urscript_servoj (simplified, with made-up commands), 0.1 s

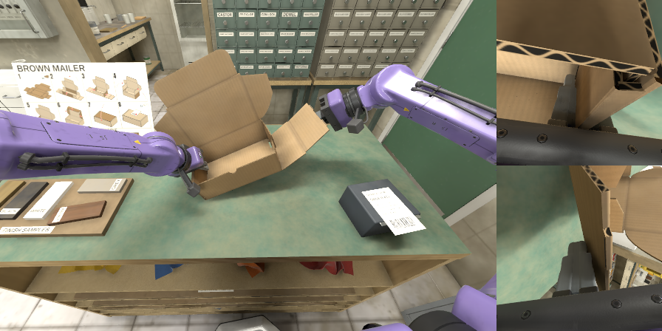R joints 137 65 53 95 -17 -67 42, 565 -239 151, 34 70 -63, -1 67 74, 0. L joints 151 10 26 111 -51 -15 74, 568 68 28, 55 -29 -78, -2 93 -36, 13. Torso joints 615. Base. Head -9 45. Camera 130 -13 454, 70 -11 -71, -16 -99 0
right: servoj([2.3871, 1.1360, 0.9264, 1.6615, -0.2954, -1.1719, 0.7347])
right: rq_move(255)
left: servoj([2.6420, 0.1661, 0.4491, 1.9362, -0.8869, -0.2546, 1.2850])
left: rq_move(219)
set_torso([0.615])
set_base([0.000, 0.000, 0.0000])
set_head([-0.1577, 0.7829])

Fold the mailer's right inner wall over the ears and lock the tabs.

right: servoj([2.3925, 1.1143, 0.9091, 1.6877, -0.3434, -1.1379, 0.7477])
left: servoj([2.6551, 0.0778, 0.4644, 1.8992, -0.8475, -0.3612, 1.3128])
left: rq_move(254)
set_base([0.000, 0.000, -0.0002])
